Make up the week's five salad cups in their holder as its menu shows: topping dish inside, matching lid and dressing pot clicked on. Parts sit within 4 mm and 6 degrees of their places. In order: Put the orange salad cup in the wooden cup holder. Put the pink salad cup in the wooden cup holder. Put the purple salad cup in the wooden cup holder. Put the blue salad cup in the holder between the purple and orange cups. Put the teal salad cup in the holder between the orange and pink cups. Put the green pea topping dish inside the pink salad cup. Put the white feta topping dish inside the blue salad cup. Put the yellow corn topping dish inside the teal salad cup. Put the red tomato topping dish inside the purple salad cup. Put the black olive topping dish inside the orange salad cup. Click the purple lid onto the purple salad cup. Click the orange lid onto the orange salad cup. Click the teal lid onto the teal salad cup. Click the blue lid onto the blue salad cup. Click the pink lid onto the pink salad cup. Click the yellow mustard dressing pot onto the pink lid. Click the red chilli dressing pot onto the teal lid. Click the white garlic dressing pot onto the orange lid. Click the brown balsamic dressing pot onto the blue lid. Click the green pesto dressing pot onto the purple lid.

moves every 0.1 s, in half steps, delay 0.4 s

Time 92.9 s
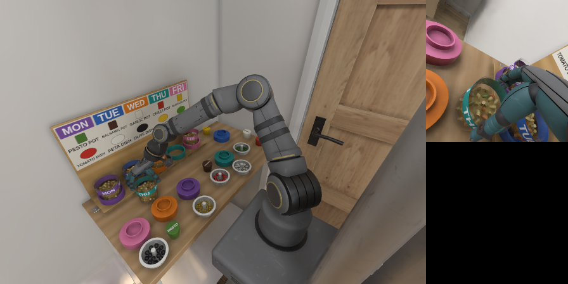C534 R434631374500600500406500466081t512490603i518585604m503584605e526548375

Rt500513503
R501486502t501517504i499485501m500492500
R501460502
R504426507
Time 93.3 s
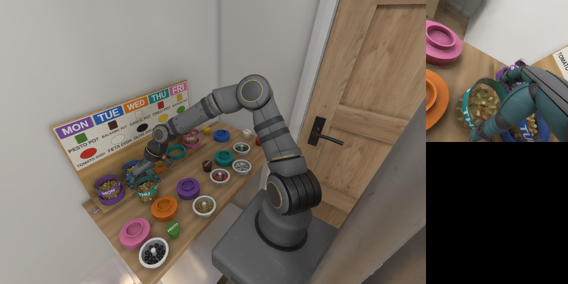C534 R434631374500600500406500466081t513490603i518583605m503583605e526548375

R516394512
R534390531
R555404554
R567430582
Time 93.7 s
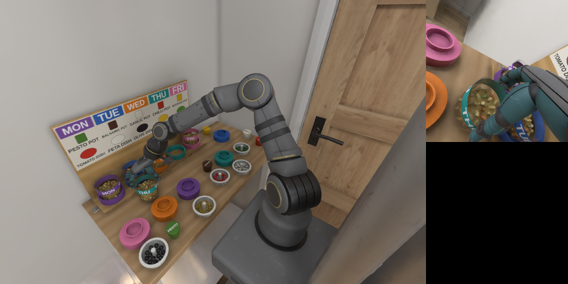C534 R434628374500600500406501466080t513488603i518581605m503581605e527547375

R569452601
R559468615
R547476624
R535482630
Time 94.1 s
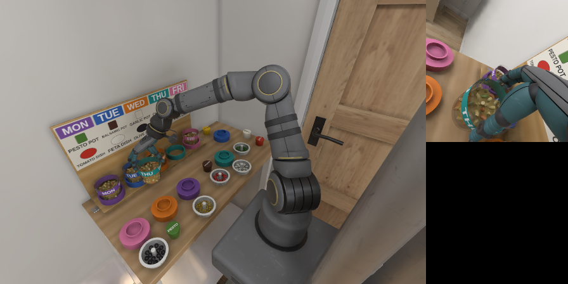C534 R441609381500600501406500466080t513488603i518581605m503581605e535540370

R524484633
R512492632
R501504634500500500500
R495532618
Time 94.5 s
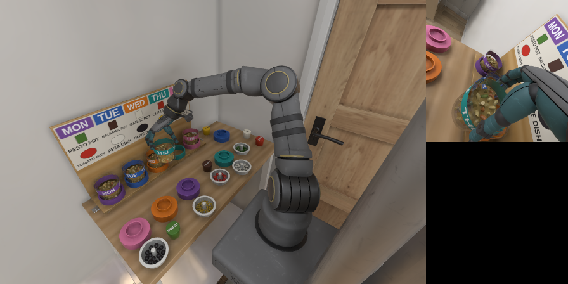C534 R451603402500600500406500466080t513488603i518581605m503581605e541542374

R494566595
R493584562
R496582532
R498558510
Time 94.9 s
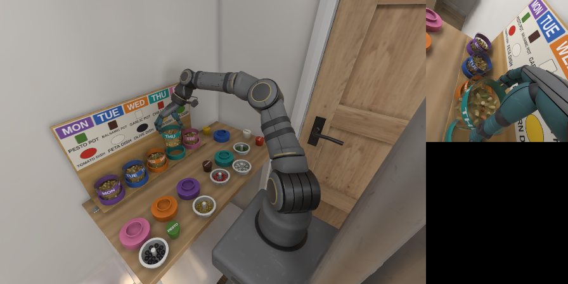C534 R453603425500600499406500466080t513488603i518581605m503581605e536553384

R500530500
hold
R500500500
hold
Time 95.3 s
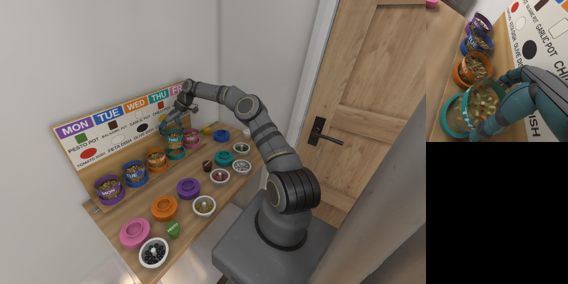C534 R452618436500600500406500466080t513488603i518581605m503581605e528568390

hold
R498504500
R496512501
R496524501
